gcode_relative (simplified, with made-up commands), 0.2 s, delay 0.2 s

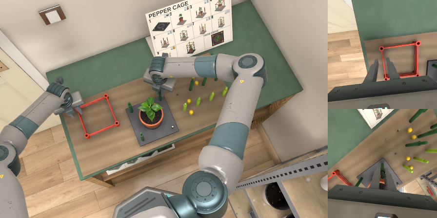R 540 -392 128, -1 0 -100, -82 -57 0, 14. L 677 -21 81, 0 0 -100, -15 -99 0, 30. Base. Camera 114 -140 1428, 26 -16 -95, -54 -84 0

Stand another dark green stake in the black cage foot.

T1 G91 G1 X0.0 Y0.0 Z0.0 A0.0 B0.0 C0.0 S0.6
